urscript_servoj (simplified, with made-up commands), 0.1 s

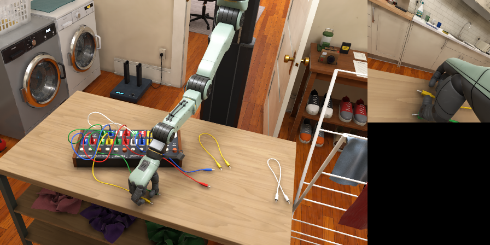R joints 8 52 40 -4 -47 20, 922 -96 9, 19 11 -98, 91 -40 13, 14, tips 22 32 128, 23 79 131, 8 52 89, -13 48 80. Torso joints 600. Base. Camera 1662 220 993, -77 -20 -60, -30 95 6
servoj([0.1324, 0.9126, 0.7031, -0.0744, -0.8277, 0.3545])
rq_move(223)
set_thumb([0.022, 0.032, 0.128])
set_index([0.023, 0.079, 0.131])
set_middle([0.008, 0.052, 0.089])
set_ring([-0.013, 0.048, 0.080])
set_torso([0.600])
set_base([0.000, 0.000, 0.0000])

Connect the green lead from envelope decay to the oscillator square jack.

servoj([0.1322, 0.8996, 0.7372, -0.0747, -0.8451, 0.3533])
set_thumb([0.022, 0.032, 0.129])
set_index([0.023, 0.078, 0.131])
set_middle([0.008, 0.053, 0.089])
set_base([0.000, 0.000, -0.0001])
